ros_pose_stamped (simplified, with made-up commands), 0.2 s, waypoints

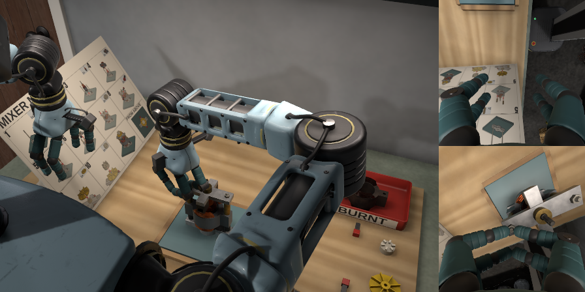R 441 -28 144, 0 0 -100, -49 -87 0, 4, tips 19 -10 109, 19 10 109, -19 7 110, -19 -7 109. L 391 194 215, 1 -1 -100, -100 6 -1, 74, tips 18 45 131, 19 -45 131, -19 -45 131, -19 45 131. Base. Camera -116 -324 780, 72 27 -64, 34 -94 -1
right_pose: {position: {x: 0.4409, y: -0.0280, z: 0.1439}, orientation: {x: -0.967, y: 0.255, z: 0.000, w: 0.000}}
right_gripper: {position: 0.0041}
right_thumb: {thumb_x: 0.0186, thumb_y: -0.0101, thumb_z: 0.1093}
right_index: {index_x: 0.0186, index_y: 0.0102, index_z: 0.1093}
right_middle: {middle_x: -0.0186, middle_y: 0.0071, middle_z: 0.1095}
right_ring: {ring_x: -0.0186, ring_y: -0.0072, ring_z: 0.1093}
left_pose: {position: {x: 0.3913, y: 0.1940, z: 0.2148}, orientation: {x: -0.687, y: 0.726, z: -0.004, w: 0.000}}
left_gripper: {position: 0.0742}
left_thumb: {thumb_x: 0.0184, thumb_y: 0.0452, thumb_z: 0.1310}
left_index: {index_x: 0.0186, index_y: -0.0452, index_z: 0.1310}
left_middle: {middle_x: -0.0186, middle_y: -0.0450, middle_z: 0.1310}
left_ring: {ring_x: -0.0186, ring_y: 0.0451, ring_z: 0.1310}
base: {forward: 0.0000, left: 0.0000, turn_left: 0.000}

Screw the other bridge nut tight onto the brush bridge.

right_pose: {position: {x: 0.4497, y: -0.0207, z: 0.1428}, orientation: {x: -0.844, y: 0.536, z: 0.000, w: -0.001}}
right_gripper: {position: 0.0000}
right_thumb: {thumb_x: 0.0186, thumb_y: -0.0077, thumb_z: 0.1077}
right_index: {index_x: 0.0186, index_y: 0.0049, index_z: 0.1058}
right_middle: {middle_x: -0.0186, middle_y: 0.0043, middle_z: 0.1062}
right_ring: {ring_x: -0.0186, ring_y: -0.0047, ring_z: 0.1059}
left_pose: {position: {x: 0.3915, y: 0.1942, z: 0.2147}, orientation: {x: -0.687, y: 0.726, z: -0.004, w: 0.001}}
left_gripper: {position: 0.0756}
left_thumb: {thumb_x: 0.0182, thumb_y: 0.0456, thumb_z: 0.1305}
left_index: {index_x: 0.0186, index_y: -0.0455, index_z: 0.1310}
left_middle: {middle_x: -0.0186, middle_y: -0.0450, middle_z: 0.1309}
base: {forward: -0.0004, left: -0.0005, turn_left: 0.000}
